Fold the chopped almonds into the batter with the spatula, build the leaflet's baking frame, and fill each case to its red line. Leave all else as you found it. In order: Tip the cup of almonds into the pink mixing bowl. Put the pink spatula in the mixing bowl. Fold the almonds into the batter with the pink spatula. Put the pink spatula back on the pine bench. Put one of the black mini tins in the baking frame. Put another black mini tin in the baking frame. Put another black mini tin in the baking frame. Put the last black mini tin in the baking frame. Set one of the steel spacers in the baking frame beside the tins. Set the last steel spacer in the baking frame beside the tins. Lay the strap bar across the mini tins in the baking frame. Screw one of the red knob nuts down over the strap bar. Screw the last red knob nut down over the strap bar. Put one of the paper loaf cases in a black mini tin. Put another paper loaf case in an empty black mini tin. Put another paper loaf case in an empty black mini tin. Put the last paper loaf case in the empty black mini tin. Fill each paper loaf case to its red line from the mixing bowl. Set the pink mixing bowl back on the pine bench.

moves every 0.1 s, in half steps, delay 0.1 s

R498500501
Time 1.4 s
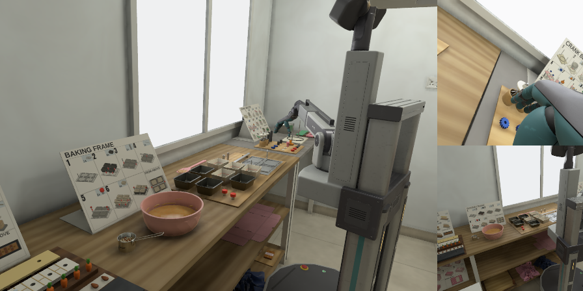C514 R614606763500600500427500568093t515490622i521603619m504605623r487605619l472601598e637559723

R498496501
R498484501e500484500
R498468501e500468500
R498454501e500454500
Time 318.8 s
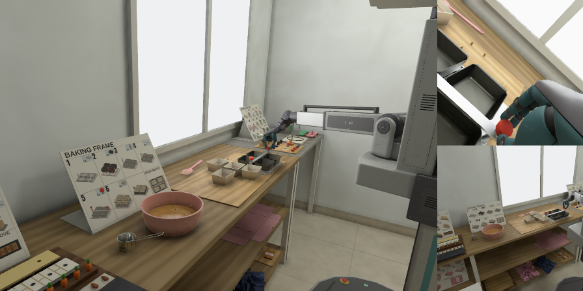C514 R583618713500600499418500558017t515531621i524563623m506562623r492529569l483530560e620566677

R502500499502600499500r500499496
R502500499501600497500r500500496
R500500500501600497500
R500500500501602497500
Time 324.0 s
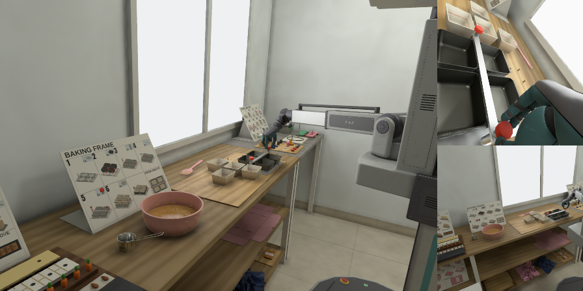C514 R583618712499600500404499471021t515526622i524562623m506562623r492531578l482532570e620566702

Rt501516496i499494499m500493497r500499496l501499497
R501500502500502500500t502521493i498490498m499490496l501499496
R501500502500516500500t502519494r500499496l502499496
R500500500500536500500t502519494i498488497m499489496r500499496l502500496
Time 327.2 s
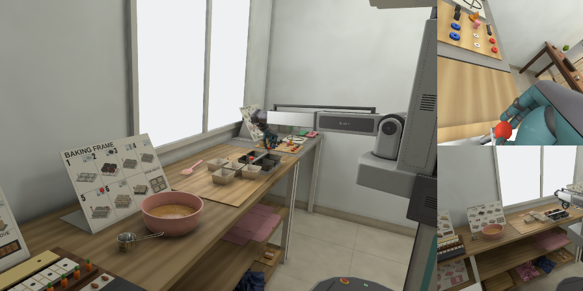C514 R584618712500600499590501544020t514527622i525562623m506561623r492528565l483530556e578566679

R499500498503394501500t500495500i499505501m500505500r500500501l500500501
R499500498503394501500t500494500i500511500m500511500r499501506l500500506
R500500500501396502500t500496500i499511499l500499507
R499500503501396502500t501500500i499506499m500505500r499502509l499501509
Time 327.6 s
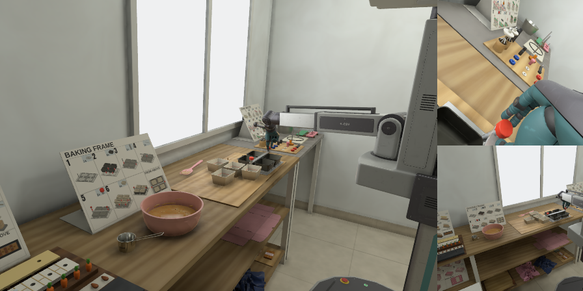C514 R584618712500600499525501597033t514522622i524570624m506569623r492529568l483530559e599566666

R499500503501394502500t501502500i499500499l500501505
R501498502502396504500i500498500m500499500r500502505l500501504
R501498502502396504500r500501503l500501502
R499498503502396504500l500502505
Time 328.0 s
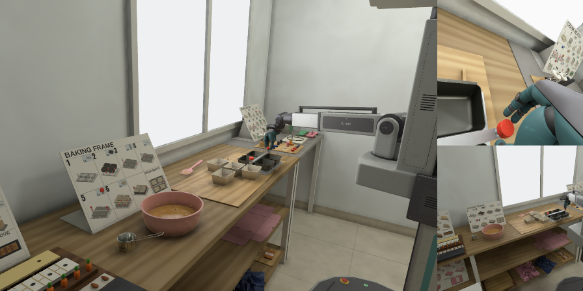C514 R584619712500600499451501587034t515523622i524572623m506572623r492531576l483531566e616566671

R500498504501396502500
R500498504501394502500l500501503
R497500503499394503500
R497500503497398503500
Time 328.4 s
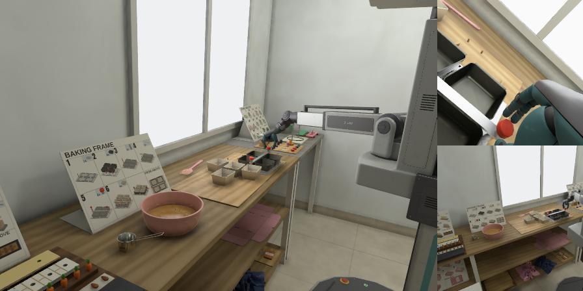C514 R584618712501600501404500528033t515524622i524571623m506572623r492531578l482532570e623566688

R499498503499416503500l500500501
R498498501498438501500
R498498501498466501500
R499500503498488501500
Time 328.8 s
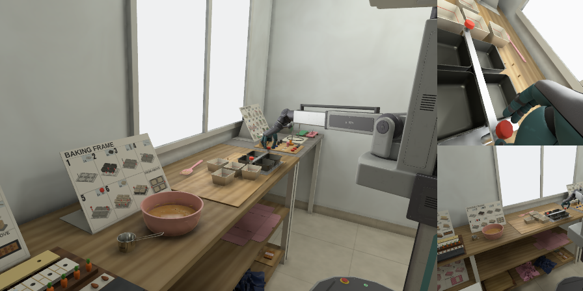C514 R584618712500600501403500477033t515524622i524571623m506572623r492531578l482532570e621566700

hold
hold
Rt500501500i500498500m501499500
Rt500504500i500495500m501495500
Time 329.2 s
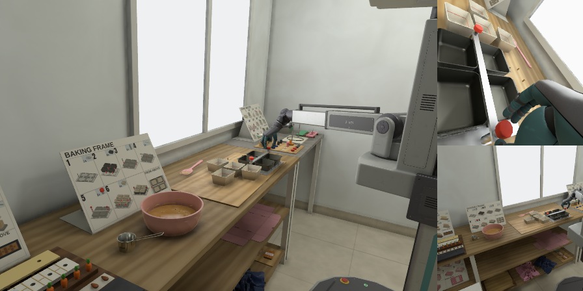C514 R584618713499600500404499472033t515524622i524571623m506572623r492531578l482532570e621566702

Rm500495500
Rt500504500i500495500m500495500
Rt500504500i500495500m500495500
Ri500495500m500495500
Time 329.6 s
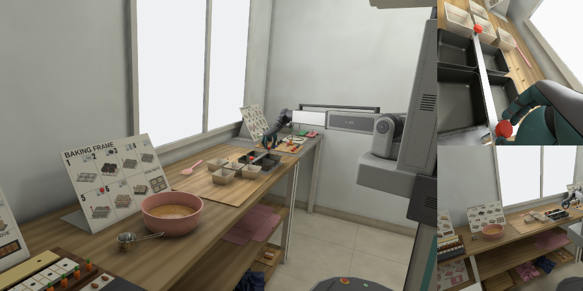C514 R584618713499600500404499472024t515527622i524566623m506567623r492531578l482532570e620566702

Rt500499500i500495499m500495500
Rt500501500i500499500m500499500
Rt501512497i499495499m500495498r500500498l500500499
Rt502523492i498490498m499491496r500499496l501499496
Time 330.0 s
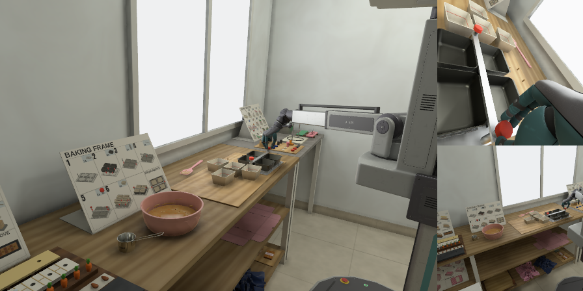C514 R584618713499600500404499472021t515527622i524563623m506563623r492531578l482532570e620566702

R500500500500502500500t503529488i497485496m499487494
R500500500500516500500t503527488m499487494r500499496l502499496
R500500500500534500500t503528488i497484496m499486494r500499496l502500496
R501500502500556500500t504528488r500499496
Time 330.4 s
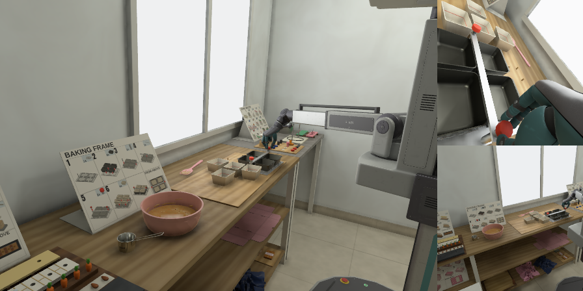C514 R584618712499600500403499476016t515530622i524562623m506562622r492530575l483531566e621566701

R501500502499572498500m500486494r500499496l501499496
R501500502500578500500r500499496l500499496
R500500500500580500500
R500500500500580500500r500499496l500500497
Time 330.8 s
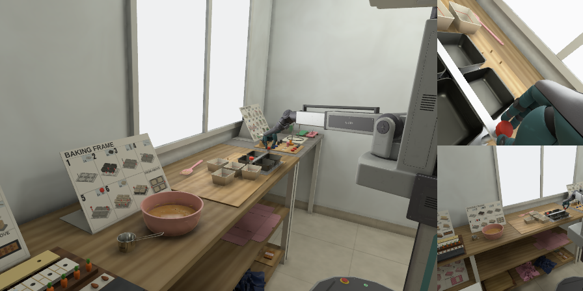C514 R584618713499600499403500524016t515530622i524562623m506561622r492529570l484530561e623566688

R500500500502580499500r500499496
R500500500502580499500
R500500500500578500500r500500497l500501499
R500500500500570500500
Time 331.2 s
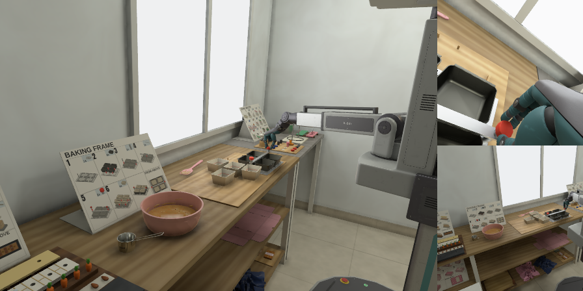C514 R584618713499600499439500579016t514530622i524562623m506561623r492528566l483530558e616566671

R500500500501560497500
R500500500501556497500r500501498
R500500500499556498500
R500500500500554500500
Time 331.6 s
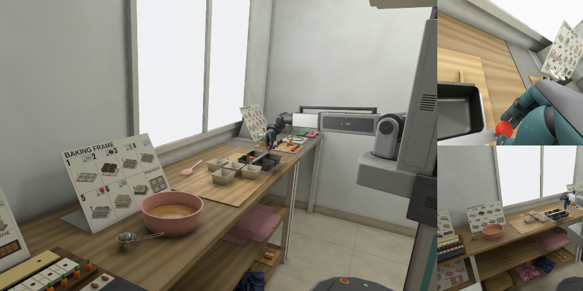C514 R584618713499600500480500598016t514530622i524561623m506561623r492528565l483531557e607566666

R499500498500554500500
R499500498499556498500
R498500501499556498500
R498500501499554498500
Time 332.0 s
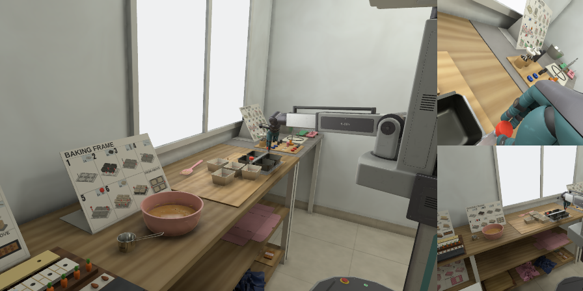C514 R584618713499600500515500599016t514530622i524562623m506561623r492529564l483531557e600566666

R497500499497554499500
R497500499497554499500
R499500498500556500500
R497500499500556500500t506529487r500500498
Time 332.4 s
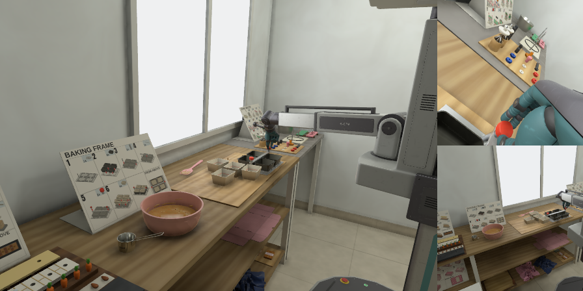C514 R584618713499600500557500582016t514530622i524561623m506561623r492529564l483531557e587566670

R497500499497554499500
R497500499497554499500
R497500499497554499500
R497500499497556499500
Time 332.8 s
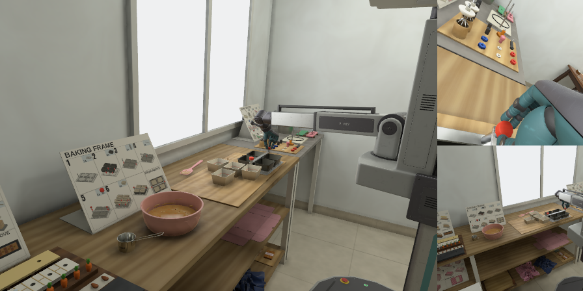C514 R584618712499600501582500557016t514530622i524561623m506561623r492529564l483531556e581566675

R497500499498554501500
R497500499498548501500
R497500499498540501500
R498500501497524499500
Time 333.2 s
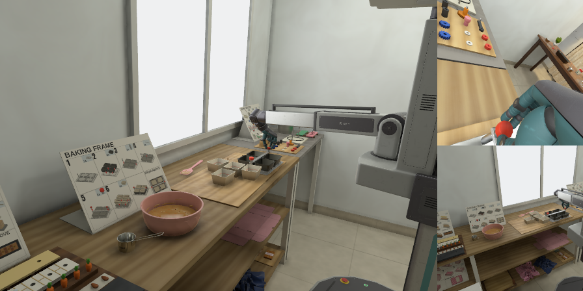C514 R584618712499600501598500522016t514530622i524561623m506561623r492529564l483531556e575566684

R498500501497510499500
hold
R497500499498500501500
Rt505522491i498489497m499490496
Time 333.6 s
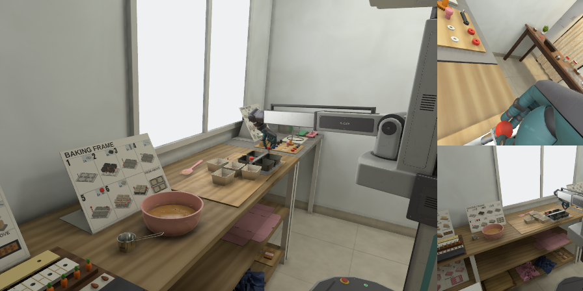C514 R584618712500600501599500511016t514530622i524561623m506561623r492529564l483531556e574566687

R498500501498496501500t501508498i499496499m500496499r500500499
R498500501498484501500t500499500i500501500m500501500r500500499
R498500501498450501500r499500500
R498502501501416502500t500499500m500501500r499500500
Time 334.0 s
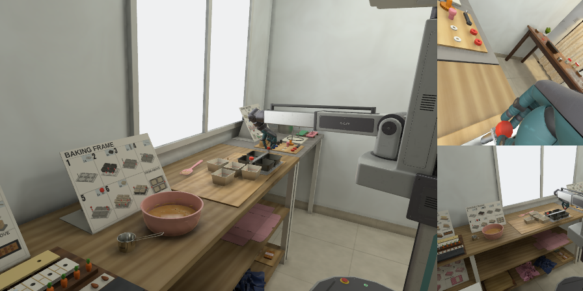C514 R584618712500600500599500516018t514529622i524563623m506562623r493529564l483531556e574566686

R499502498501400502500t500499500i499500500m500500499r500500499
R499500498502396499500t500497499i500502500m500502499r500500499
R497500499502394499500t500494499i500508500m501506499r500500503l500500504
R498500501501394502500t500495500i500511500m501509500
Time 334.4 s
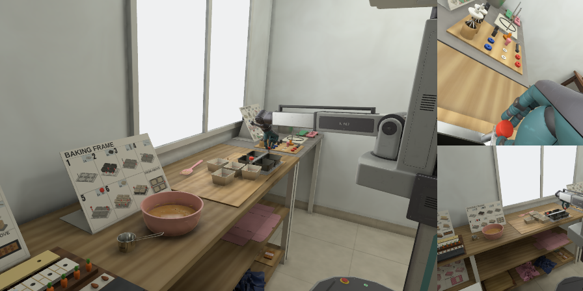C514 R584619712500600499567501574022t514528622i524565623m506565623r492529564l483531557e585566672

R500500500501394502500t500497500i500506499m500506500r499501509l500500507
R503500501501394502500t501500500i500501499m500502500l500501509
R501500502501396502500t501501500i500498499
R501498502502396504500r500501503
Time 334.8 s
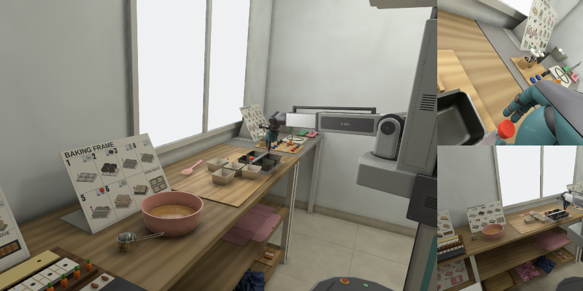C514 R583619712501600499486501599034t515523621i524572623m506572623r491529573l482531565e608566667

R501498502502396504500r500501503
R502498504501396502500l500501502
R500500504499394503500r500501502l500501502
R499500503499394503500
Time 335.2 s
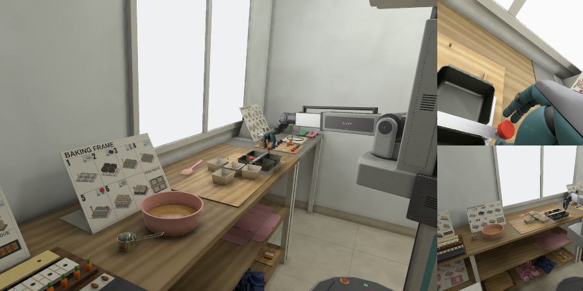C514 R584619712501600500428501570033t515524622i524571623m506572623r491531577l482532568e618566675

R499498503499394503500l500500502
R499498503499398503500
R499498503499416503500
R499498503499438503500
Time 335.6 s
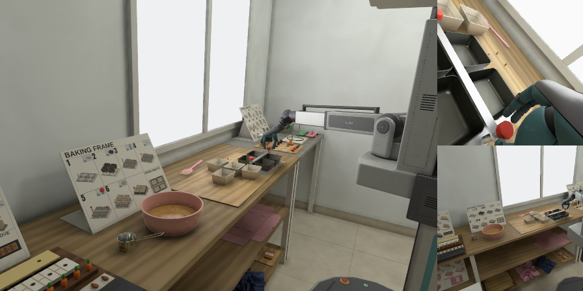C514 R584619712500600501400500501033t515524622i524571623m506572623r492531578l482532570e622566694

R498500501498464501500
hold
R500500500
hold
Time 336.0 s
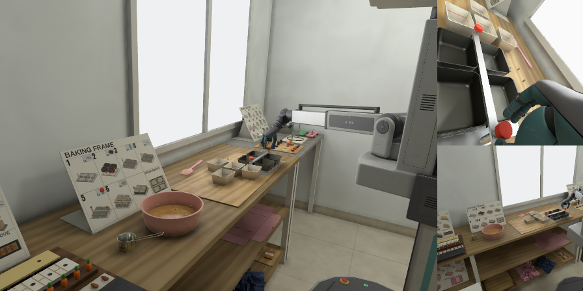C514 R583619712499600501404500471033t515524622i524571623m506572623r492531578l482532570e620566702

Rt500501500i500499500m500499500
Rt500504500i500496500m500496500
hold
Rt500504500i500496500m500496500
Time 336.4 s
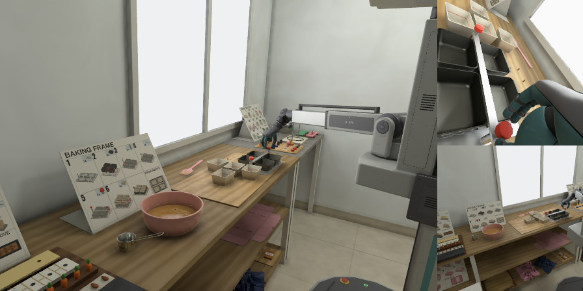C514 R583618712499600500404499471028t515526622i524569623m506569623r492531578l482532570e620566702

Rt500501500i500496500m500496500
Rt500498500i500496500m500496500
Ri500496500m500496500
Ri500495499m500496500
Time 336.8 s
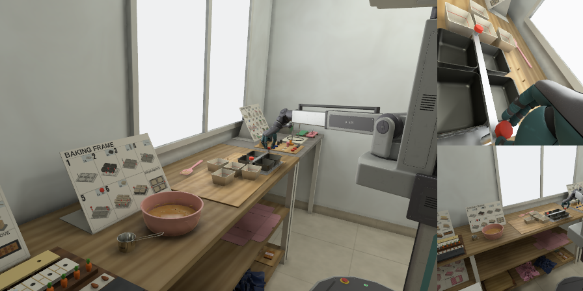C514 R583618712499600500404499471024t515527622i524565623m506565623r492531578l482532570e620566702

Rm500496500
Ri500498500m500496500
Rt500503500i500501501m500499500
R501500502t501512497i499497499m500496498r500499498l501500499
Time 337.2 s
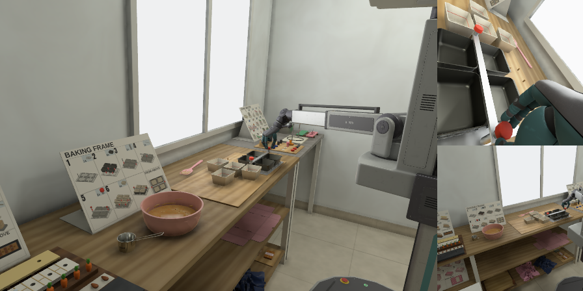C514 R583618712499600500404499471022t515525622i524562623m506561623r492531578l482532570e620566702

Rt502521493i498491497m499491495r500499496l501499496
Rl502499496
R500500500500502500500i499490498m499490496r500499496l502499496
R498500501500514500500r500499496l502500496
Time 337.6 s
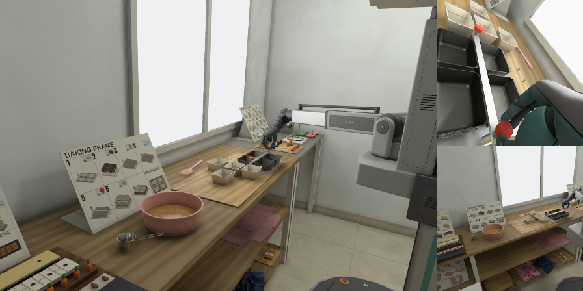C514 R583619712499600500404499472017t515529621i523562622m506561622r492530575l483531566e620566702

R499500503500528500500r500499496l501499496
R501500502500542500500r500499496l501499496
R501500502500552500500t502518494r500499496l500499496
R501500502500558500500
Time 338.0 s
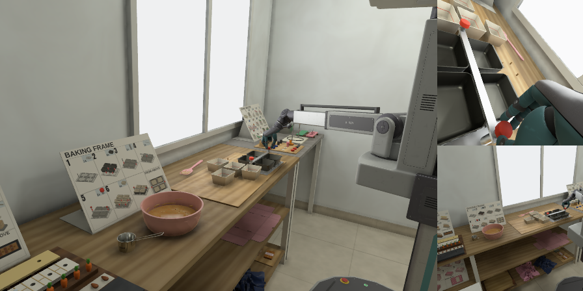C514 R583618713499600500401499490017t514529621i525561623m506560622r492529571l484530562e622566697

R501500502500558500500t504521493i497490497m500490496r500499496l500500498
R501500502500558500500t504518494i497491498m500491496r500499496l500501498
R502500504500558500500r500500496
R502500504500560500500
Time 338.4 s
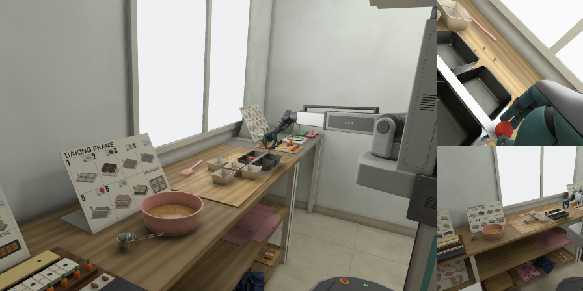C514 R584618713499600499405500532017t514529621i524561623m506560622r492528567l483530558e623566686

R501500502500560500500t504519493i498489497r500500497
R501500502502558499500t505522492i498488497m499490496r500500497
R501500502502558499500t506523491i498487496m499490495
R500500500500558500500t507524491i497486496m500490496r500501498
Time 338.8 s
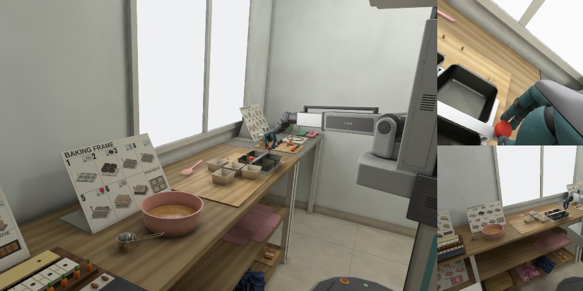C514 R584619713499600500432499573015t512530621i524561623m506558621r492528565l483531557e618566674

R500500500499560498500t508525489i497484495
R500500500499560498500t509525489m500493497
R499500498500560500500t510525490
R499500498500560500500
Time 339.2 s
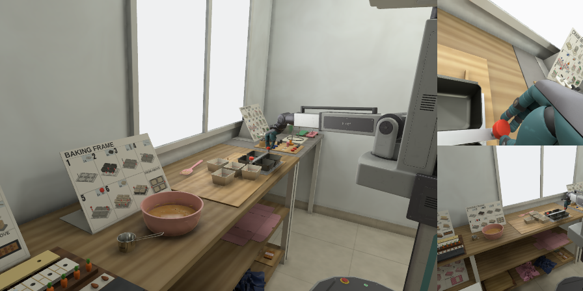C514 R585619713499600500469500595012t510532620i524561623m506555621r492529564l483531557e611566668

R497500499499558498500t511526489i496478492m500493498
R497500499497558499500i495476492m500497500
R497500497497560499500t506520491i496482494m500494498
R499500498499560498500t501514494i498490496m499491496
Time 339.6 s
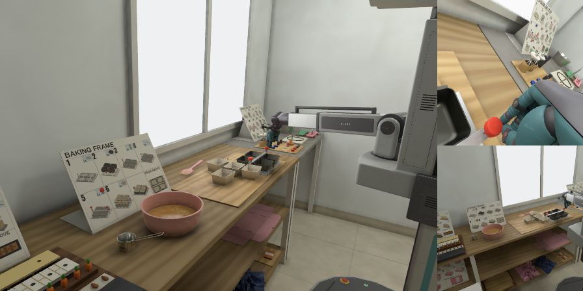C514 R585618713498600500511500599000t516546616i521553621m506551620r492529564l483531557e600566666

R500500500499560498500i500489496m499491496
R500502500497548499500t499492506i501503501m501504504r499502514l499501514
R499502498497524499500t500494505i501500500m503504504
Rt500496504i501498499m503503503
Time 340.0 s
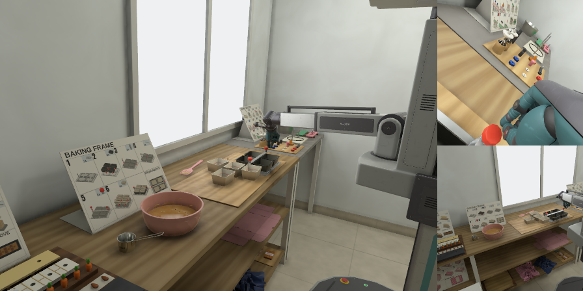C514 R585618713499600500547500588000t515546619i523555621m504549621r492529571l483531563e592566668

Rt499498503
R500500500500500500500t499499501i499498500m500499500r500500498l501500500
R501500502500506500500m500499499r500499496l501500497
R499500503500516500500
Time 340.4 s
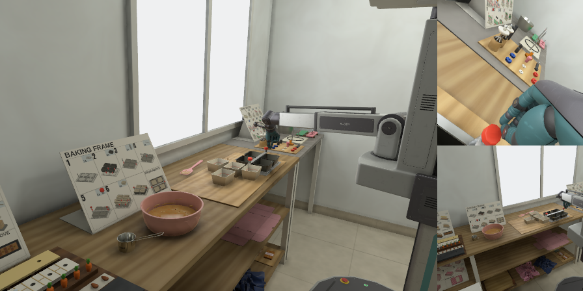C514 R585618713499600500548500588000t516546621i524555621m506551623r491531578l482532570e592566668

R498500501500522500500t499499500m500499499r500499496l501500497
R500500500500524500500m499499500r500499496l501500497
R500502500500524500500i500497499
R500502500499524498500r500500497
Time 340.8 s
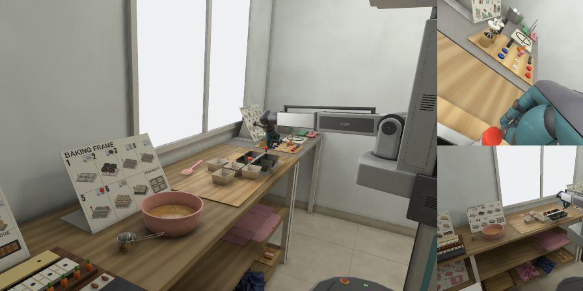C514 R585618713499600501562500579000t516546620i524556621m506550622r492530573l483531565e588566670

R500502500497524499500r500500497
R500500500498524501500t500499500
R500500500500524500500l501500500
R498500501500522500500
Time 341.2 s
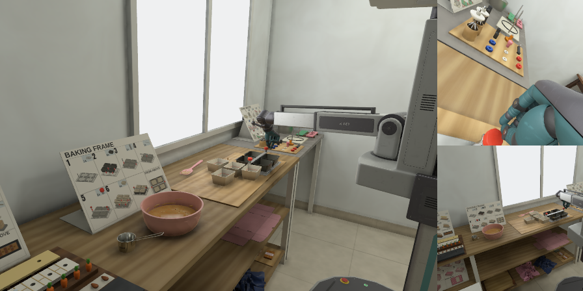C514 R585618712499600500575501566000t516545620i524555621m505550622r492530571l483531564e584566673

R498500501499514498500
R498502501499506498500
R500502500
Rt500505498i498495498m500497498
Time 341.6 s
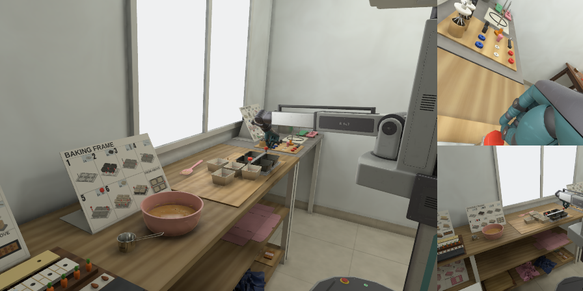C514 R585618712499600500581500559000t517546619i524555621m505550622r492530571l483531563e582566675

Rt501511495i498492497m500494496r500500497l501500499
Rt500502499i499496499m500498499r500499496l501500496
Rt499498501i500499500m500501501r500499496
R501500502500510500500r500500497l501500499
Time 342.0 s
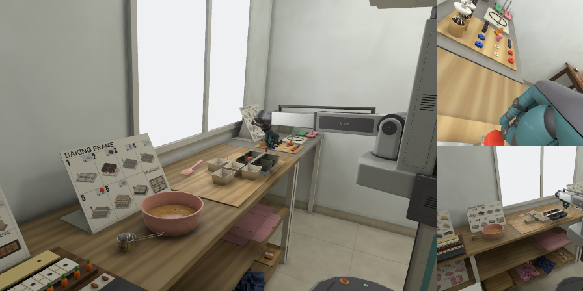C514 R585618712499600500580500559000t517546619i524555621m505549622r492529569l483531561e582566675

R500500500500522500500r499501499l500500502
R498500501498530501500r499501501l500500503
R498500501498534501500
R500500500500534500500i499498499r500500501l501500503
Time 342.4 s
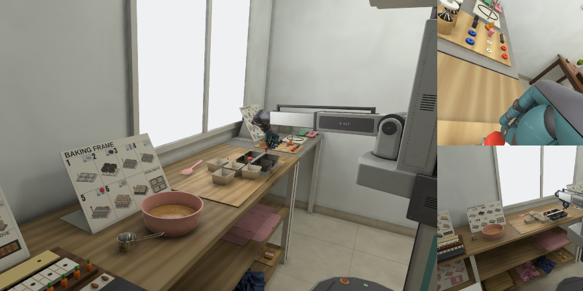C514 R585618712499600500588501548000t516546620i524555621m505550623r492529568l483531561e580566678

R500502500500534500500t500498500l501500502
R498502501500536500500
R498502501498538501500t500499500i499497499m500500499
R498500501498528501500t501509496i498492498m499494497
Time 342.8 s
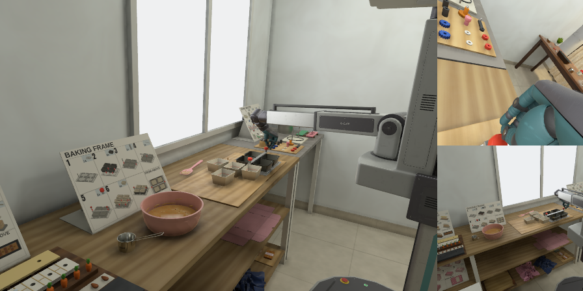C514 R585618712499600501597501524000t516546619i524555621m505550623r492529570l483531563e576566683

Rt502518490i497487495m499489493r500500497l501500499
Rt502515492i498489496m499491495r500499496l501500496
Rt501506497i499494498m500498499
Rt499496501i500499500m500503502r500499496l501500496
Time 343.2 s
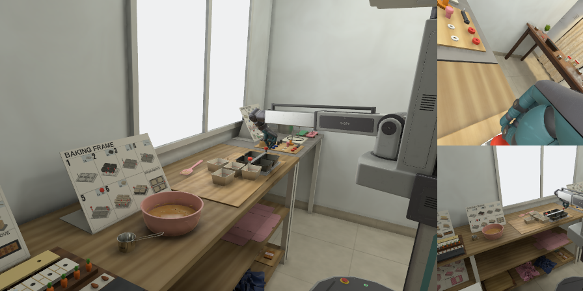C514 R585618712499600500599501512000t516547618i523554621m505547620r492529569l483531561e575566687

Rm502505503r500500497l501500498
R503500501i500499500r500501499l501500502
R503502501t499497501r499501501l500500504
R501502502r499501502l500500505
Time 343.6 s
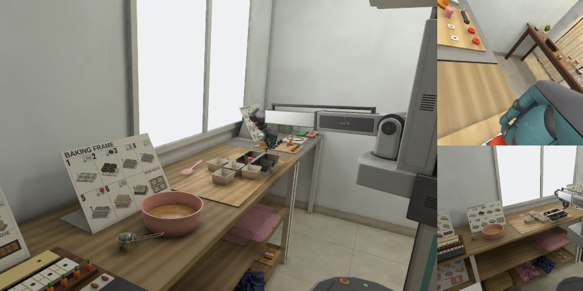C514 R585618712499600500599501512000t517545619i524555621m505548622r492529566l483531558e575566687

Rr499501502
Rl501501503
hold
Rt499497501m500503501r500499500l501500502
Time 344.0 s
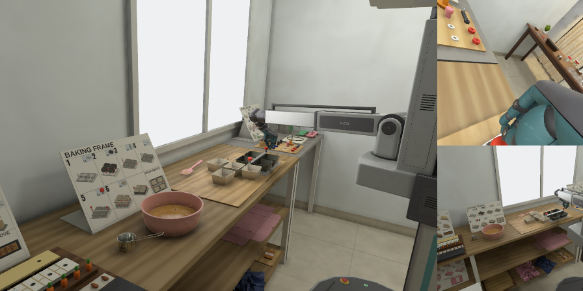C514 R585618712499600500599501512000t517545619i524555621m505548622r492530570l483531562e575566687

R501500502500496500500t499491502i500504501m500510502r500500502l501500503
R501500502500480500500t498482503i500512502m500519502r500500505l500501506
R500500500500444500500t498478503i500514502m500522502r500502507
R497502499502412499500t498477503i499512501m500515500r500501503l499501504
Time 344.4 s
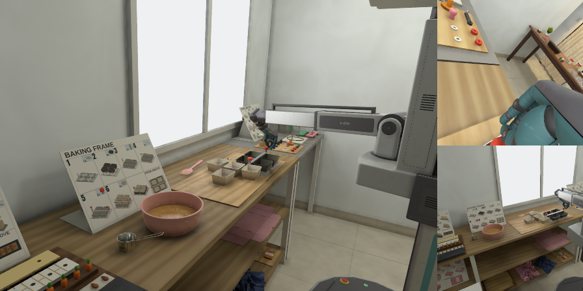C514 R586618713498600500597502523007t517540619i524562623m505561624r492530574l483531566e578566683

R497502497502398499500t497480502m501507499r500501502l500501502
R497502497502394499500t497484502l500501503
R497502499502394499500t499487502
R500500500503394501500t500497501
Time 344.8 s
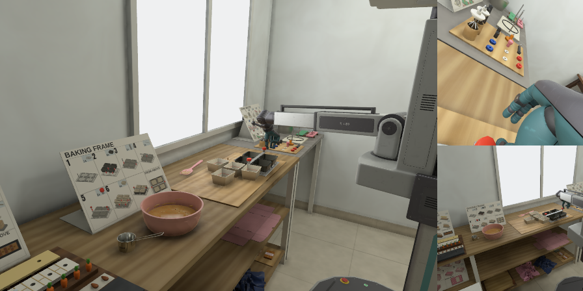C514 R585619712499600499556501583038t514519622i523571623m506572623r492531578l482532569e592566668

R500498500503396501500t501505500l500500501
R500498500503396501500t501508500m500499500
R501500502501396502500
R502500504502396504500
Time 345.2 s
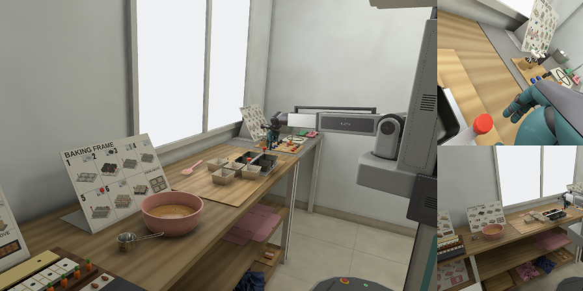C514 R585619712500600499483501599035t515522622i523571623m506571623r492531578l482532570e610566667

R502498504502396504500
R502498504503396501500
R499498503501394502500
R499498503501394502500
